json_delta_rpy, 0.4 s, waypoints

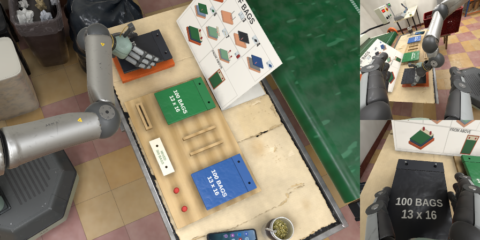R 690 -16 848, 77 -16 -62, -9 -99 14, 126, tips 0 -73 144, 23 78 144, 0 78 144, -23 69 146. L 567 140 1129, 2 -91 -41, -93 14 -35, 126, tips 0 76 145, 23 -74 147, 0 -74 147, -23 -74 147. Base. Camera 281 -617 2013, 29 24 -93, 82 -56 12

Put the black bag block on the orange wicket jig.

{"right": {"position": {"x": -0.2, "y": -0.8, "z": -24.3}, "rotation": {"roll": 0.1, "pitch": 0.0, "yaw": 0.1}, "grip": 0.94, "thumb": {"thumb_x": 0.0, "thumb_y": 6.7, "thumb_z": 2.1}, "index": {"index_x": 0.0, "index_y": 0.1, "index_z": 0.1}, "middle": {"middle_x": 0.0, "middle_y": 0.7, "middle_z": 0.0}, "ring": {"ring_x": 0.0, "ring_y": -10.9, "ring_z": 2.6}}, "left": {"position": {"x": 0.0, "y": -0.2, "z": 0.0}, "rotation": {"roll": 0.1, "pitch": -0.1, "yaw": 0.0}}, "base": {"forward": -0.1, "left": 0.1, "turn_left": 0.0}}
